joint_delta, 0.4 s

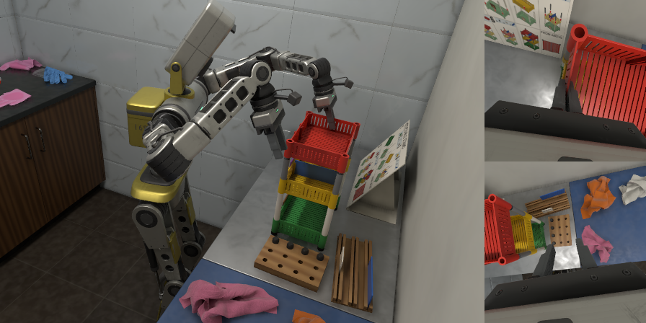R joints 130 65 -85 105 -82 110 50, 407 -330 442, 42 -7 -91, -17 -99 0, 40. L joints 115 20 -95 72 96 -81 -141, 580 73 349, 40 -10 -91, -23 -97 1, 3. Torso joints 471. Base. Camera 399 -1223 936, -8 85 -52, 98 15 9

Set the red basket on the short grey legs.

L489506499512494511508497 B500500500
